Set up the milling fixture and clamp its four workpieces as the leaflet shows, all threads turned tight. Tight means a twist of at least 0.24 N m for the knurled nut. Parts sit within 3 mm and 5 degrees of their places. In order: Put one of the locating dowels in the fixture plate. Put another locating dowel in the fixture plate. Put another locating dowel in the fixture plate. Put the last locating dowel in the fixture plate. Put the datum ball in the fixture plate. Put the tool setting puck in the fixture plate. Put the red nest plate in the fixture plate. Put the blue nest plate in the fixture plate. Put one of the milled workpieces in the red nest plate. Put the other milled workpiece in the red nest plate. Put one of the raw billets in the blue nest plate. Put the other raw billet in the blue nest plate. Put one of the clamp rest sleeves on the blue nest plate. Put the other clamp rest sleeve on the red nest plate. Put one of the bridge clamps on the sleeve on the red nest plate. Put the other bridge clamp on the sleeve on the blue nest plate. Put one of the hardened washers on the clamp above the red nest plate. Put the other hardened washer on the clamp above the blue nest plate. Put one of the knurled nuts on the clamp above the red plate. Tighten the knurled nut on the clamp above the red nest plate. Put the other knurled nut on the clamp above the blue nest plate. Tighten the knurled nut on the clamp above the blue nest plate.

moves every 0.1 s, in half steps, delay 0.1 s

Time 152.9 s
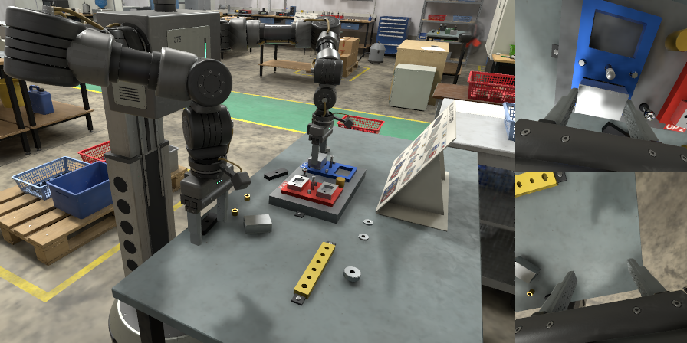C526 R480606405500600500454500411080e424519392 L556627541500600500454500411069e561530595

L500510500
hold
hold
hold
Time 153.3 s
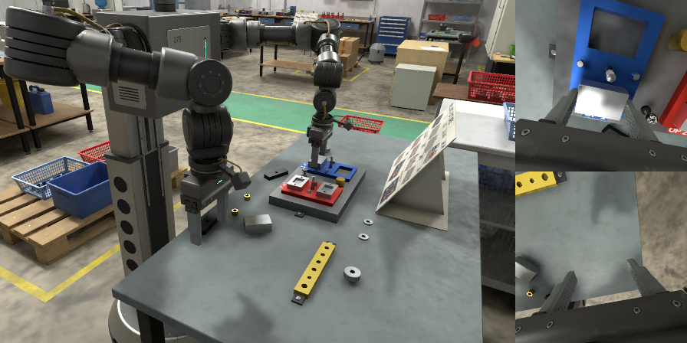C526 R480606405500600500454500411080e424519392 L556628541500600500454500411069e561531595

L498502500
L498506500
L498508500
L500508502
hold
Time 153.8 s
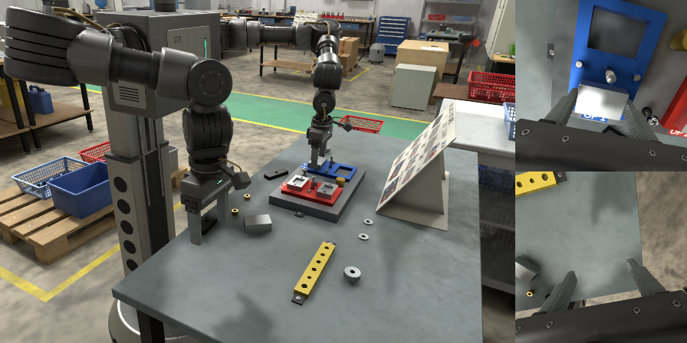C526 R480606405500600500454500411080e424519392 L556630541500600500454500411069e561532594

hold
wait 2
L500502500500502500511
hold
L498502500500500500500
